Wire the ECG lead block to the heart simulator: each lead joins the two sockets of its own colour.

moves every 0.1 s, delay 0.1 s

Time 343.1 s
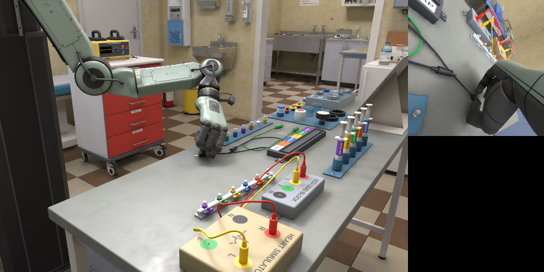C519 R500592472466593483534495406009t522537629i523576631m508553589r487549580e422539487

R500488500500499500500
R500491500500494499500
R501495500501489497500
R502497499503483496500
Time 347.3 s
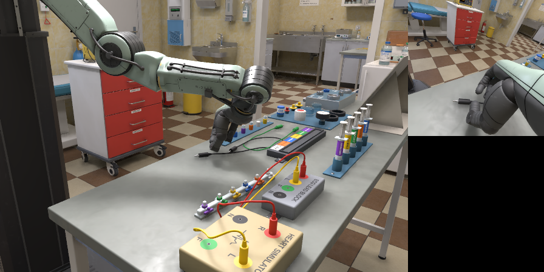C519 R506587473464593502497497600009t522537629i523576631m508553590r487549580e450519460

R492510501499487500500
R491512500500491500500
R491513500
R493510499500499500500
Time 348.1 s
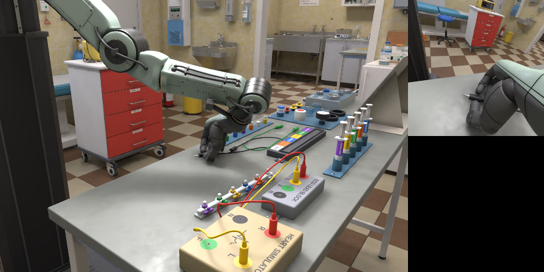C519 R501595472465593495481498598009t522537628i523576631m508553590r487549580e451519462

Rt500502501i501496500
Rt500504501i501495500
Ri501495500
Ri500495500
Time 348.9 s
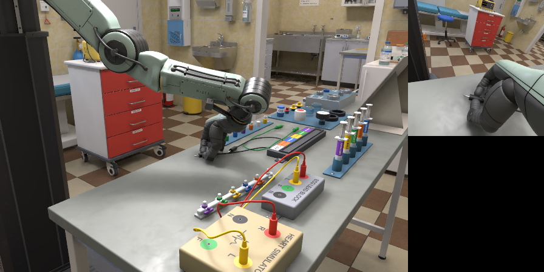C519 R501595472465593495481498598001t523540629i524568631m508553590r487549580e451519462

Rt501510495i502490494m500499496r500500496
R500501500t501511495i502490494m500500496
R500501500t501512495i502489495m500500496r500500497
R500502500m500500496r500500497
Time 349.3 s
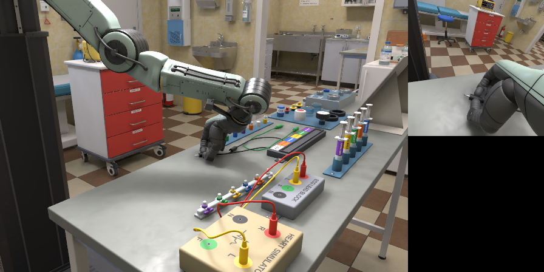C519 R501595472465593495481498598000t523541628i525566630m508553585r487549576e451519462

Rm500500496r500500497
Rm500500496r500501497
Rm500500496r500501497
hold
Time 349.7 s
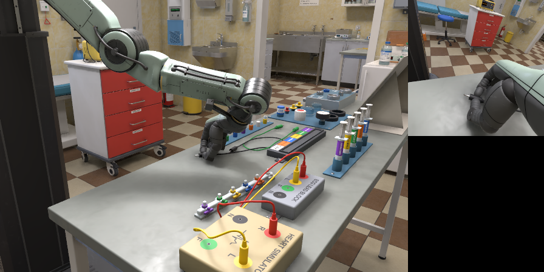C519 R501595472465593495481498598000t523541628i525566630m508553579r487550571e451519462

Rm500501497r500501497
hold
hold
R503500500499502499500r500501498
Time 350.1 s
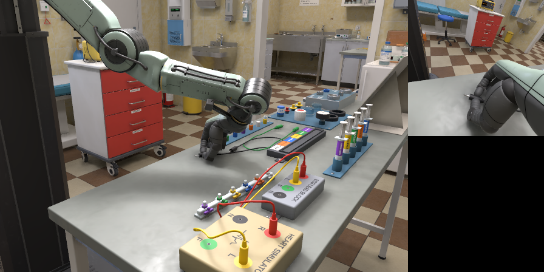C519 R501595472465594495481498598000t523541628i525566630m508554576r487551569e451519462

R508497499497504497500
R512492495495506493500
R513487492494509491500t500508497i501493497m500501499
R510483488493511490500t500507497i501495497
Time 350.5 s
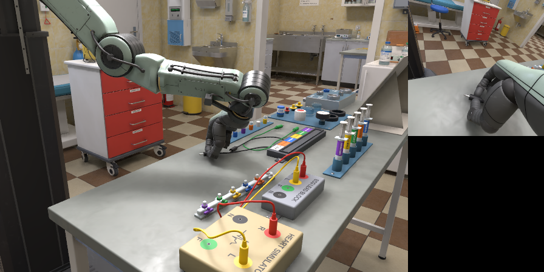C519 R506592470473596492491506599000t523541628i525566631m508554576r487551567e446524462

R508481485492511490500t501508496i502493496
R505480481491512490500t501509496
R502478477490513490500t501510495i501491495
R498477474489513490500t501512494i501490494
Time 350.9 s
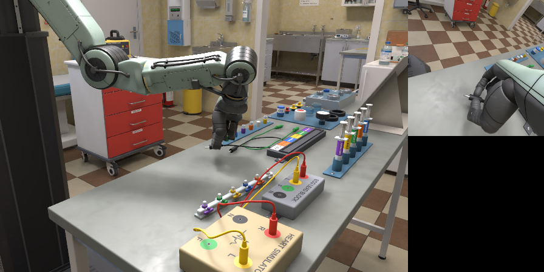C519 R509583461486597482511519597000t523541628i525566630m508555575r487551567e436531462

R495477472489513491500
R492478471488513492500t502513494i502489494
R490480470488514493500
R488482470487514494500
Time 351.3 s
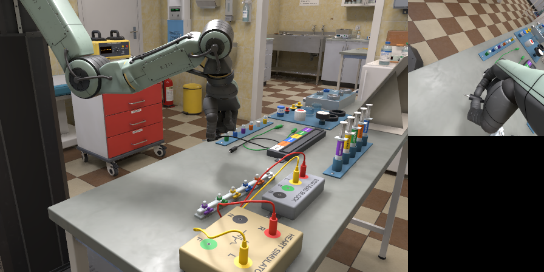C519 R506573448494594468534532588000t523542628i525566630m508555575r487551567e426536462

R486484471487514494500
R489486470487514493500
R496488470487514492500
R500490471487514491500
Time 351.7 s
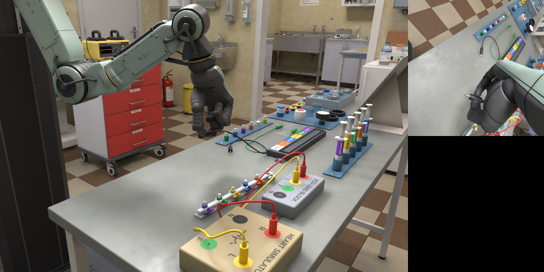C519 R502566434495587452556542571000t523542628i525566630m508555575r487551567e419540463

R502491471486514490500
R503491471486514489500
R503492471486514489500
R503494471486514489500
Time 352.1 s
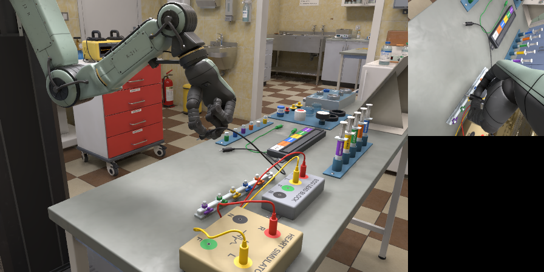C519 R503561420496577436577543547000t523542628i525566630m508555575r487551567e413542464

R504495471486514489500
R506496471486515489500
R507497471486515489500
R507498471486514489500
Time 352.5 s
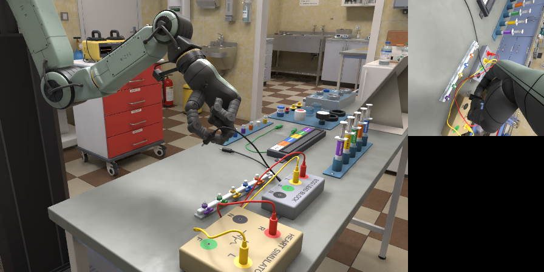C519 R505558406491564423591536519000t523542628i525566630m508555575r487551567e410543466

R508499471486514489500
R510501471486514489500
R512503472486514489500
R514506472486514489500
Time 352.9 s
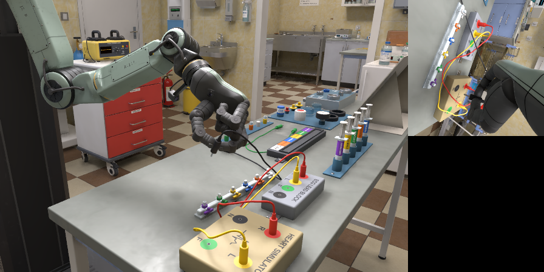C519 R508558393482550415597521492000t523542628i525566630m508555575r487551567e411543466

R515510472486514489500
R516514474487512490500
R515519476489510492500
R513523480493507494500
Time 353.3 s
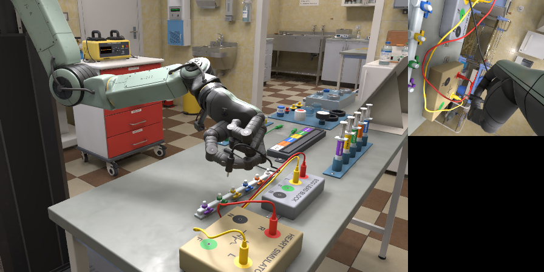C519 R514562380471537412595503470000t523542628i525566630m508555575r487551567e419540464

R509526486
R505524491
R501518495
R500510498500499500500
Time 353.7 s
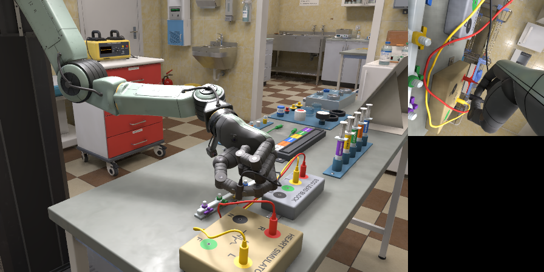C519 R516572376470535411595500468000t523542628i525566630m508555575r487551567e423538462

R500504499t501508496i502491496
R500502500500500500500t500505498i501494498
hold
hold
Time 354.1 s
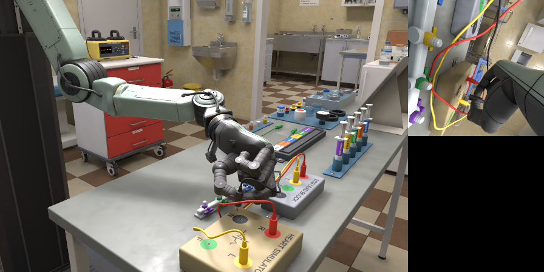C519 R516573376470535411595500468000t522541629i525566631m508555575r487551567e423538462

hold
hold
R501501500497500497500
R501503499495500495500
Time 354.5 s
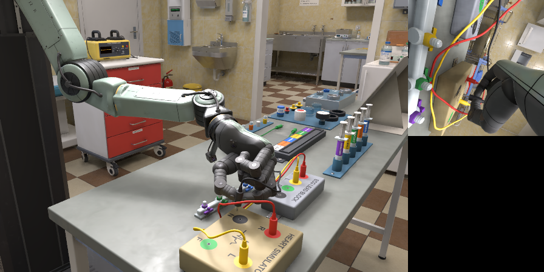C519 R516573376471534411595497468000t522541629i525566631m508555575r487551567e423538462

R501505499494500494500
R502504500494500494500
R501505501496500497500
R500506500t501508497i502492496
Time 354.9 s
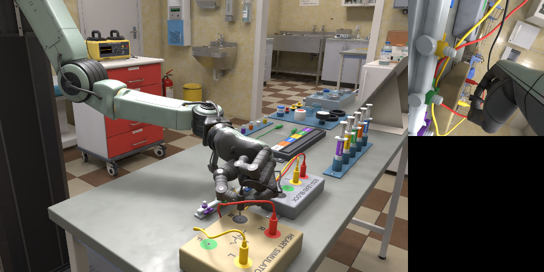C519 R517575375473529408594488468000t522541629i525566631m508555575r487551567e423538462

R500506500t500507498i501493497
R500505500
R500503500t501507497
hold
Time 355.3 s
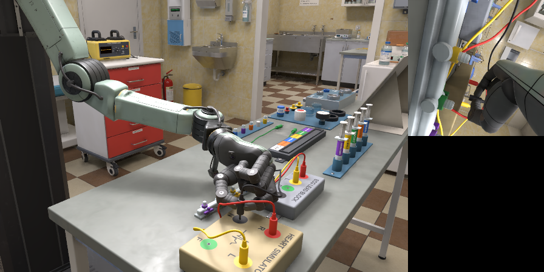C519 R517577376473529408594488468000t522541629i525566632m508555575r487551567e424537462

hold
hold
R500501499t501508496i502492495
R500502499
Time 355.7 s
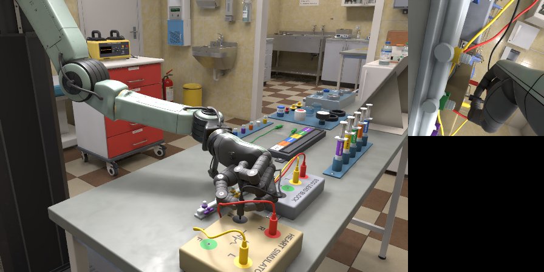C519 R517577375473529408594488468000t522541629i525566631m508555575r487551567e424537462

R500503500
R500504500t501509496i501491496
R499505500t501511495i501490495
R499504499t502512494i502488493
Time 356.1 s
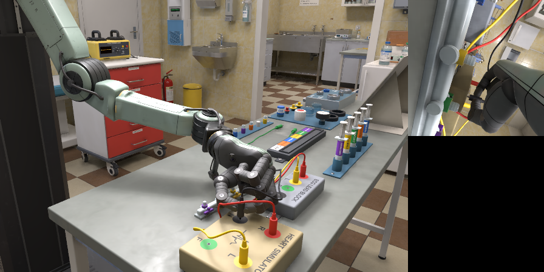C519 R517578375473529408594488468000t522542629i525566631m508555575r487551567e425537462

R499504499t502513494i503487493
Rt502515493i503486492
R499504500t502516492i501485491
R499503500t503516492
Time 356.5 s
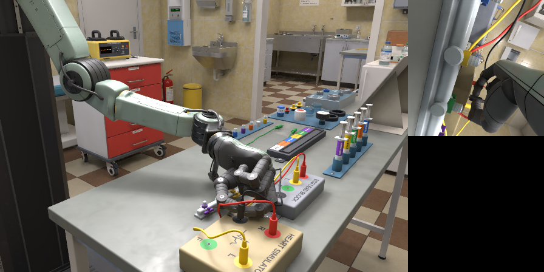C519 R517579375473529408594488468000t520542629i526566631m508555575r487551567e425537462

hold
hold
hold
R500501500t503511494i501489493m500499503r500499503
R500500500t502503498i499499497m500499507r500498506
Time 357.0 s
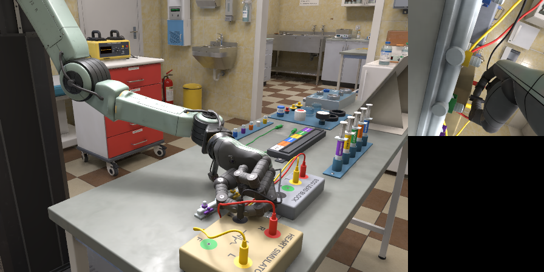C519 R517579375473529408594488468000t520542629i526566631m508554575r487551567e425537462

Rt502497499i498507499m500498510r500496509
R499498499503501498500t502497500i498509500m500500507r500497508
R499497498506502496500t501497500i498508500m499500507r500500507
R498496497507503496500i499503500
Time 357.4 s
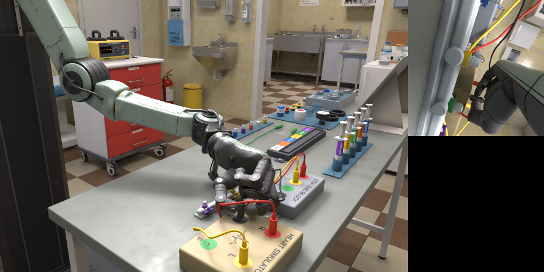C519 R517579375473532409593487467005t522539628i524573631m508553586r487547577e424537462

R498497497507503497500
R499498498504502498500i500499500m500500501
hold
Ri500499500
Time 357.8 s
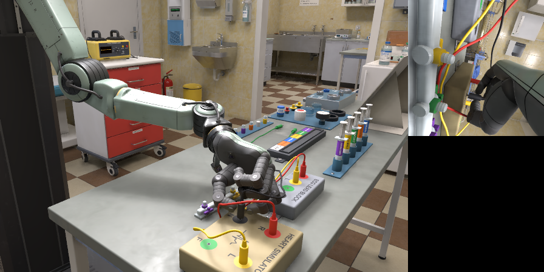C519 R516578374471540413592486463007t522538628i524575630m508553589r487549580e424537461

hold
Rt500501500i500498500
Rt500504500i500495500
hold
Rt500503500i501495500
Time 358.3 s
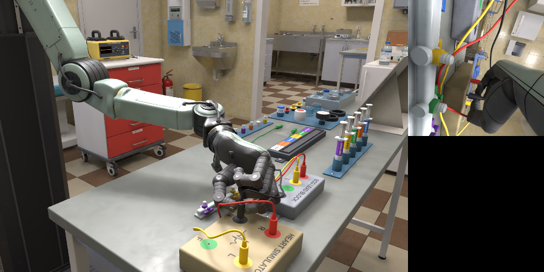C519 R516578374471540413592486463002t522541628i524571631m508552589r487549580e424537461

Rt500498500i500499500
Rt501509496i502490495m500500498r500500498
Rt503519489i504481488m500500496r500500496
Rt504526485i506476483
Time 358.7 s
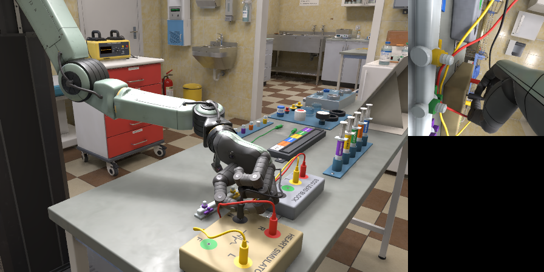C519 R516578374471540413592486463000t522543627i525568630m508552587r487549578e424537461

Rm500500496r500500496
Rm500500496r500500497
Rm500500496r500500497
Rm500500496r500501497
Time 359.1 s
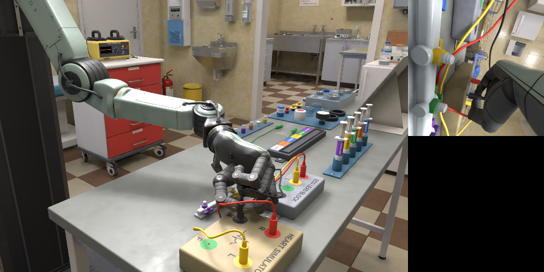C519 R516578374471540413592486463000t522544627i525568630m508553582r487549574e424537461

hold
Rt504524486i505476484m500500497r500501497
Rm500500497r500501497
R500501500
